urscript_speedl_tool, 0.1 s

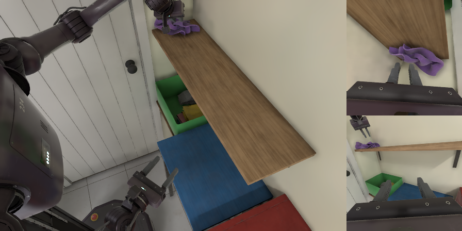R -56 668 306, 57 9 81, 82 0 -58, 64. L -5 498 897, 32 71 62, -95 21 25, 22. Base. Camera 1800, -4 79 61, 100 5 0

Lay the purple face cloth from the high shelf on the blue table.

speedl(in_tool([0.000, 0.000, 0.000, 0.00, 0.00, 0.00]), a=5) # right
rq_move(107) # right
speedl(in_tool([0.012, -0.013, 0.008, -0.18, -0.04, 0.57]), a=5) # left
rq_move(203) # left
set_base([0.000, 0.000, 0.00])
